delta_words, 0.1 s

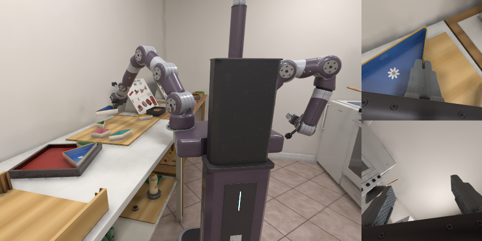R 661 294 1048, 37 9 93, -82 -44 37, 94. L -443 266 1268, -51 69 51, 76 8 64, 3. Base. Camera 382, 0 27 96, 100 0 0

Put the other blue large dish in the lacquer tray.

R right 0 L left 7 down 2 near 52 tipnear 1 ccw 9 close 3 B500500500
